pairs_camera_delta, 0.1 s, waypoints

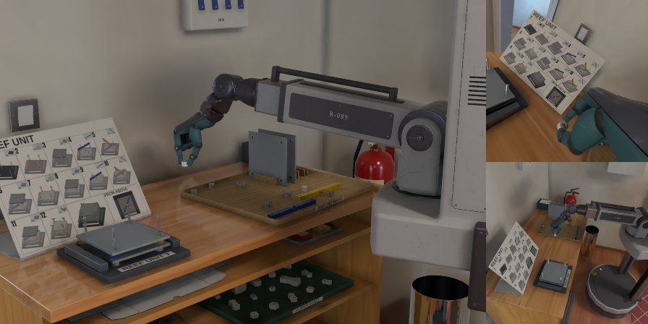R -151 -4 1771, -6 99 13, -87 -12 47, 0, tips 16 37 122, 16 63 122, 7 33 70, -8 28 64, -17 31 57. Base. Camera 627, -1 -97 -25

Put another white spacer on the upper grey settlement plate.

position x=-76 y=+24 z=-63 rotation rx=-0.2 ry=-7.4 rz=-1.2 thumb thumb_x=+2 thumb_y=+13 thumb_z=-5 index index_x=+2 index_y=-12 index_z=-3 middle middle_x=+0 middle_y=+0 middle_z=+0 ring ring_x=+0 ring_y=+0 ring_z=-1 little little_x=+0 little_y=+0 little_z=+1 | base forward=+0 left=+1 turn_left=+0.0
